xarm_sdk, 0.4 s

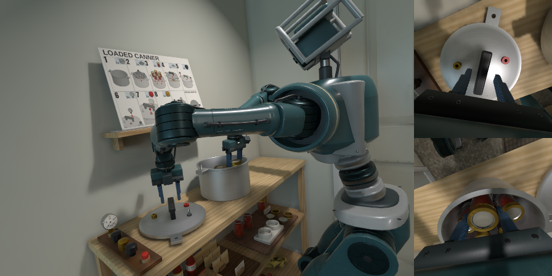R 408 27 140, 13 -3 -99, 10 100 -1, 57. L 487 342 90, 13 -10 -99, -58 -82 0, 50. Base. Camera -151 789 397, 68 -73 -13, -74 -67 -12
right.set_servo_cartesian([408.0, 27.1, 140.0, -179.3, 7.4, 174.4])
right.set_gripper_position(441)
left.set_servo_cartesian([486.7, 341.6, 90.4, 179.7, -9.1, -35.3])
left.set_gripper_position(388)
base.move(0.0, 0.0, 0.0)

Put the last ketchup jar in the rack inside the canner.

right.set_servo_cartesian([407.7, 26.7, 123.6, -179.4, 7.4, 174.4])
right.set_gripper_position(364)
left.set_servo_cartesian([486.5, 341.7, 89.9, 179.8, -9.1, -35.4])
base.move(-0.1, 0.0, 0.0)
